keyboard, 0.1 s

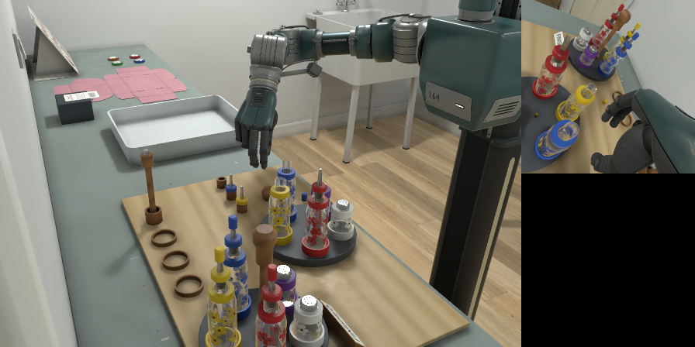R 8 436 907, 0 100 0, -25 0 -97, 45, tips 15 17 125, 24 77 125, 6 77 125, -9 40 66, -21 39 60. Base. Camera 621, 0 47 88, 100 0 0

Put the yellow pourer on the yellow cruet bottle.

> a11 f13 w12
